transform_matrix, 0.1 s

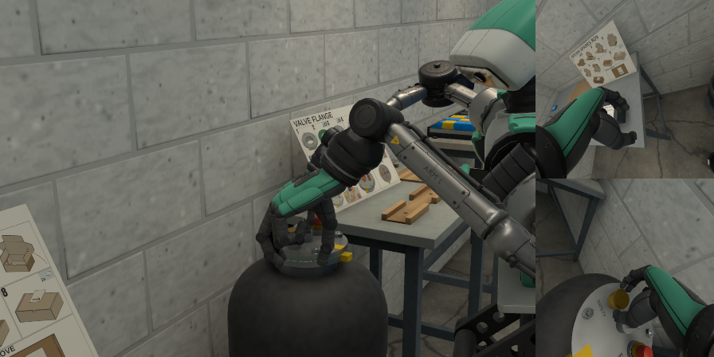R 521 -138 73, 0 0 -100, 91 41 0, 44, tips 15 17 125, 24 77 126, 6 77 125, -10 41 66, -21 39 60. L 339 399 231, 0 -1 -100, -99 -17 1, 44, tips 15 -17 125, 24 -76 125, 6 -77 125, -10 -40 66, -22 -39 60. Base. Camera 90 1193 567, 34 -91 -26, -94 -34 -3
right matrix: -0.408 0.913 0.003 0.521 0.913 0.408 0.005 -0.138 0.003 0.004 -1.000 0.073; gripper: 0.044; thumb: 0.015 0.017 0.125; index: 0.024 0.077 0.126; middle: 0.006 0.077 0.125; ring: -0.010 0.041 0.066; little: -0.021 0.039 0.060
left matrix: 0.170 -0.986 -0.004 0.339 -0.986 -0.169 -0.007 0.399 0.007 0.005 -1.000 0.231; gripper: 0.044; thumb: 0.015 -0.017 0.125; index: 0.024 -0.076 0.125; middle: 0.006 -0.077 0.125; ring: -0.010 -0.040 0.066; little: -0.022 -0.039 0.060
base: 0.000 0.000 0.000

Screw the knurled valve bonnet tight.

right matrix: -0.407 0.914 0.002 0.521 0.914 0.407 0.005 -0.138 0.003 0.004 -1.000 0.073; gripper: 0.034; thumb: 0.015 0.022 0.125; index: 0.024 0.071 0.126; middle: 0.006 0.072 0.125; ring: -0.010 0.041 0.065; little: -0.021 0.039 0.059
left ring: -0.010 -0.040 0.067; little: -0.021 -0.040 0.059
